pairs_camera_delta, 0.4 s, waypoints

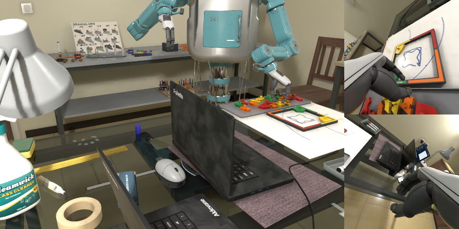R -12 -312 1268, 1 93 37, 9 37 -93, 31, tips 15 24 124, 24 70 125, 6 70 125. L 488 -68 1275, 0 93 37, -86 -18 47, 12, tips 15 -28 124, 15 -66 125, 6 -44 74. Base. Camera 469, -1 -93 -37

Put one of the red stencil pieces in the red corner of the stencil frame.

R: position x=+0 y=+0 z=+0 grip=+1 thumb thumb_x=+0 thumb_y=+0 thumb_z=+0 index index_x=+0 index_y=+0 index_z=+0 middle middle_x=+0 middle_y=+0 middle_z=+0 | L: position x=-49 y=-5 z=+39 rotation rx=+0.2 ry=-8.3 rz=-3.6 grip=+1 thumb thumb_x=+0 thumb_y=+0 thumb_z=+0 index index_x=+0 index_y=+0 index_z=+0 middle middle_x=+0 middle_y=+0 middle_z=+0 | base forward=+0 left=+0 turn_left=+0.0
